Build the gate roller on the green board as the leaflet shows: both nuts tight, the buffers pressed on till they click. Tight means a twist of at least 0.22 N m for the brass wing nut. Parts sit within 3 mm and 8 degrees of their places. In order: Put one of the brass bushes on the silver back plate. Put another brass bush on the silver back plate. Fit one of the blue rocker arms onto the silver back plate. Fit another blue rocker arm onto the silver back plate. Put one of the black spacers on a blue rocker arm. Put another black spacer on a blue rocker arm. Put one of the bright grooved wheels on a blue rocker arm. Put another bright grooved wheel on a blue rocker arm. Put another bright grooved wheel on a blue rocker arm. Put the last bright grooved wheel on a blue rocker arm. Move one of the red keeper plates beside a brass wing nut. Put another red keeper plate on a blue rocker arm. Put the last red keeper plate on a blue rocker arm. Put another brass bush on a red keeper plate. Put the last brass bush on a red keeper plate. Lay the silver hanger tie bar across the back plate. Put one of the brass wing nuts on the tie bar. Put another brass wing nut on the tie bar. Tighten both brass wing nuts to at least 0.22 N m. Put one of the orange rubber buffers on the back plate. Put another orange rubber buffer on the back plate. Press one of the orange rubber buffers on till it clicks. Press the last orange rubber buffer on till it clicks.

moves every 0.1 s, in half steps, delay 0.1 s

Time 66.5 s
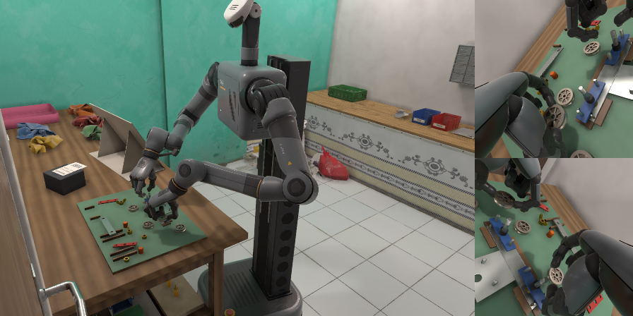C523 R417667539500600499455499411018t517522608i526568609m506544567r487541560e444623650 L442672505501600500599499512019t517478608i526430609m506455564r487458557e549624477

R447552477501480498500t500498500m500500504r500500504 L503506523500494500500
R463546484500484500500m500500503
R482528492r500500501
R494510498r500500501 L502500501
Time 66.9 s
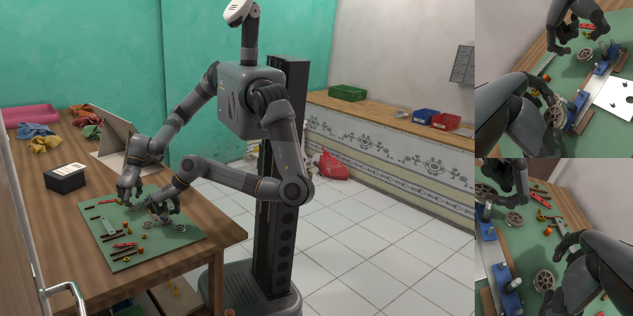C523 R407675534501600501469501405027t517516608i527576609m506543574r487540566e437620644 L442673511501600500598499518019t517478608i526430609m506455564r487458557e549628482

hold
hold
hold
R500504500 L500502500
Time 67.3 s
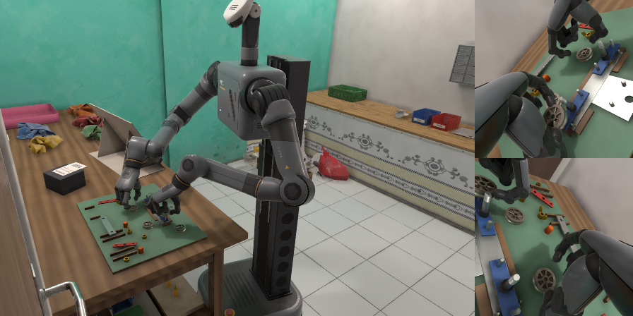C523 R406677534501600500470500405027t517516608i527576609m506543574r487540567e437620643 L442673511501600500598499518019t517478608i526430609m506455564r487458557e549628482

R502508501 L500504500
R503510499 L500506500
R501508498 L500506500
R500508500 L500506500
